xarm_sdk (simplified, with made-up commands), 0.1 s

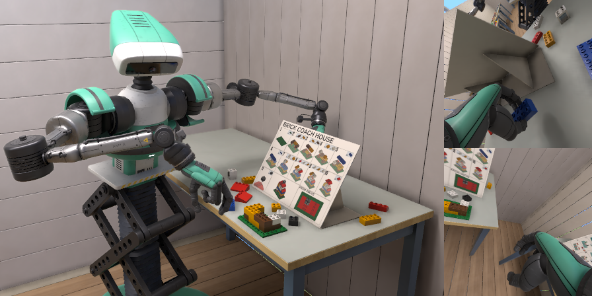R 519 -150 961, 0 1 -100, 79 61 1, 44, tips 15 17 124, 24 77 125, 6 77 125, -10 40 66, -22 39 60. L 355 640 858, 31 1 -95, -4 100 0, 25, tips 15 -26 124, 23 -67 125, 6 -66 125, -10 -41 57, -22 -41 52. Base. Camera 1222 -841 1426, -66 69 -30, 73 69 -1
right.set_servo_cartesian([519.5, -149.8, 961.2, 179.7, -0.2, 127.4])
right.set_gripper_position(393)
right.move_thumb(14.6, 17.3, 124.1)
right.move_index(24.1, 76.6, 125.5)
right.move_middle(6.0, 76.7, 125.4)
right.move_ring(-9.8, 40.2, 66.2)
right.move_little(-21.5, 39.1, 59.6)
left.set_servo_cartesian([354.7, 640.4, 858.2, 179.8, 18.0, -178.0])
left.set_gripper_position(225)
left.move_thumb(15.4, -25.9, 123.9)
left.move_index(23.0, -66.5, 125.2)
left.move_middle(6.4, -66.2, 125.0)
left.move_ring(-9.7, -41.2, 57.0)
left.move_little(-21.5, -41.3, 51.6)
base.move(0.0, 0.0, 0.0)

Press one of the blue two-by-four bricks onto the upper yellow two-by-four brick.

right.set_servo_cartesian([519.5, -150.0, 961.1, 179.7, -0.2, 127.4])
right.set_gripper_position(394)
right.move_thumb(14.5, 17.6, 124.0)
right.move_index(24.1, 76.7, 125.4)
right.move_ring(-9.9, 40.7, 65.4)
right.move_little(-21.1, 38.6, 59.4)
left.set_servo_cartesian([371.4, 621.4, 919.8, 180.2, 17.7, -177.3])
left.set_gripper_position(90)
left.move_thumb(19.2, -57.0, 111.9)
left.move_index(21.1, -49.4, 119.1)
left.move_middle(5.6, -50.2, 118.0)
left.move_ring(-10.5, -41.8, 56.6)
left.move_little(-21.3, -41.5, 51.2)
base.move(-0.2, 0.0, 0.0)
